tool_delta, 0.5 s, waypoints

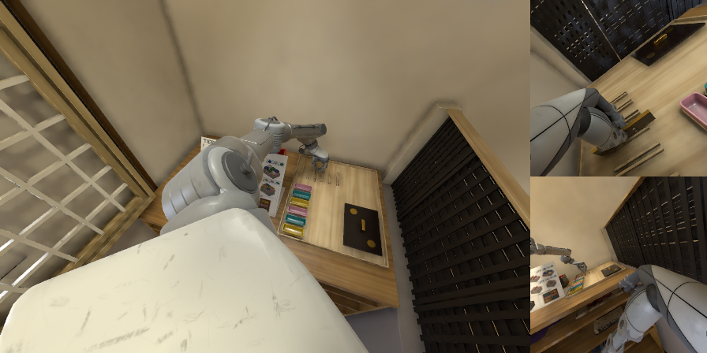R 150 639 -191, -37 52 77, 85 -14 50, 104, tips 9 -10 133, 25 112 135, 6 113 135, -11 113 131. L 292 715 688, -1 100 0, -95 -1 31, 0, tips 17 -43 134, 26 -58 135, 7 -58 135, -11 -44 63. Base. Head 64 48. Camera 764, 0 75 66, 100 0 0

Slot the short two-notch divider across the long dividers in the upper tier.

R500499500500500500500t500500500i500500500m500500500r500500500 L501501463500500500501t502479491i498510496m499512494r500498497 B500500500
